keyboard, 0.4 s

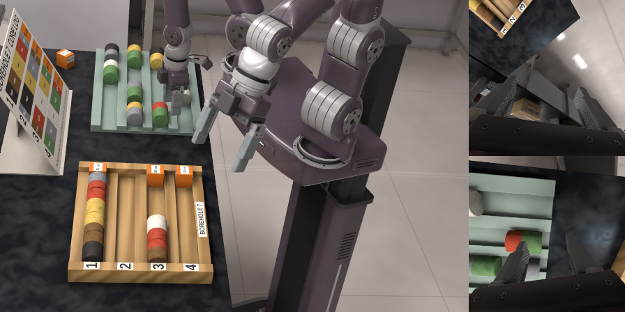R -33 1131 1790, 0 100 -1, 37 -1 -93, 61. L 72 785 1103, -28 92 -27, 70 0 -71, 94. Base. Camera 2080, 7 58 81, 99 -13 0

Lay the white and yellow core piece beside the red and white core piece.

R> d1 w116 e36
